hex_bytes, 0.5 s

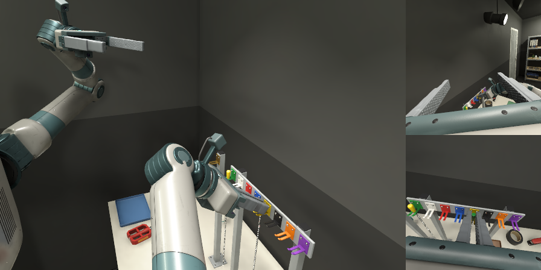R 136 389 488, 75 58 32, 40 0 -92, 11. L -204 55 689, 89 7 -45, -45 -4 -89, 128. Base. Camera 1659, 0 40 92, 100 -1 0

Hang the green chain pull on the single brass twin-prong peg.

80E80277D800800800FFA800800800800800800000800800800
